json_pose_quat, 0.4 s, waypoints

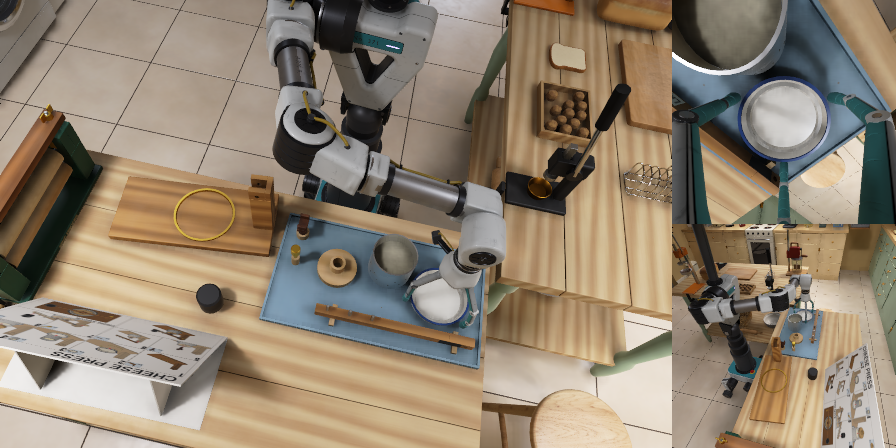R 473 294 29, 0 0 -100, -35 94 0, 147, tips 0 -80 200, 69 40 200, -69 40 200. Base. Camera 934 81 1079, -48 -6 -88, -26 96 8
{"arm": {"position": [0.473, 0.294, 0.029], "rotation": [0.002, 0.176, -0.984, 0.000], "gripper": 0.147, "thumb": [0.000, -0.080, 0.200], "index": [0.069, 0.040, 0.200], "middle": [-0.069, 0.040, 0.200]}, "base": [0.000, 0.000, 0.000]}

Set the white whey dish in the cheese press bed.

{"arm": {"position": [0.473, 0.294, 0.027], "gripper": 0.145, "thumb": [0.000, -0.077, 0.200], "index": [0.067, 0.039, 0.200], "middle": [-0.067, 0.039, 0.200]}}
